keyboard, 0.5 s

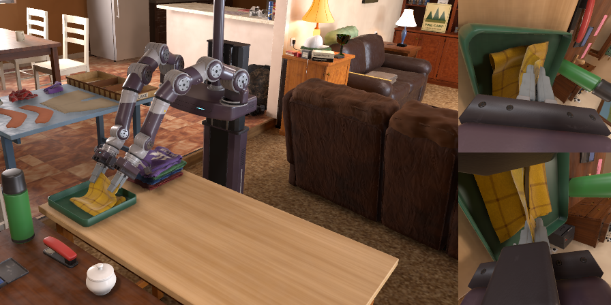R -506 845 1575, -36 71 -61, -42 -70 -57, 7. L -413 840 1499, -48 71 -52, -43 -70 -57, 7. Base. Camera 1711, 2 40 91, 100 -5 0

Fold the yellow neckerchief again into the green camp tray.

R> d4 f10 w6 i2 l1 x2 L> d4 f10 w6 i2 l1 x1
